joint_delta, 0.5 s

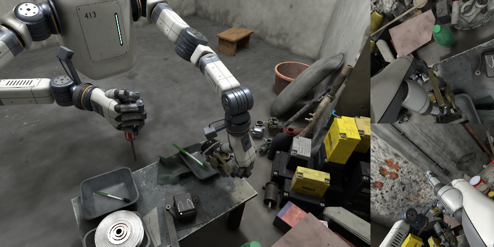R joints 59 60 -78 125 162 28 0, 486 -33 611, 31 95 -6, 95 -31 -4, 0, tips 65 95 80, 22 46 73, 5 45 75, -12 43 75, -30 54 78. L joints 73 4 -63 20 55 -75 24, 575 138 366, -47 -5 -88, -86 -16 48, 63, tips 16 -6 126, 21 -78 125, 4 -90 125, -13 -82 122, -28 -83 109. Torso joints 106. Camera 901 -217 916, -64 42 -64, 56 83 -2

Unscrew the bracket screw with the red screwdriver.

R497499499498494500503500t499500500i500500497m500501497r500500498l500500500 L515483452459549513486485t501474496i499522496m501510499r501508500l500505500 T543
